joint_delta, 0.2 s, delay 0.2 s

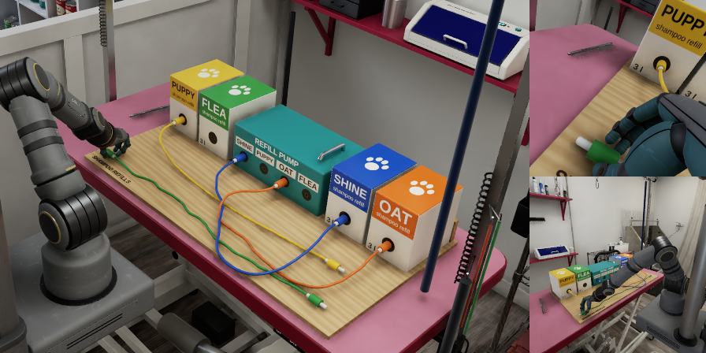R joints -93 35 -47 117 2 -2 67, 402 363 865, 6 39 -92, 100 -3 5, 20, tips 13 23 104, 18 56 105, 3 55 105. Torso joints 512. Base. Camera -536 -992 1889, 63 55 -55, 69 -72 7

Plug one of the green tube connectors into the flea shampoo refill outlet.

R505510507495503495502480t500503500i500493500m500494500 B500500500
